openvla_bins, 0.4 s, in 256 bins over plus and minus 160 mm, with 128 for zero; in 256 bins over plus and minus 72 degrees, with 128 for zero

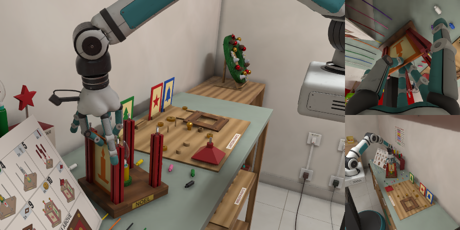R -173 61 829, 1 87 49, 73 -34 59, 5, tips 0 -9 146, 95 -31 143, 6 8 149, -7 8 147, -89 -29 145. Base. Camera 526, 6 -94 -34

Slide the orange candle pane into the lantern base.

128 127 127 128 128 128 35 128 118 128 136 126 122 133 134 127 124 134 128 118 125 122 128 128 128
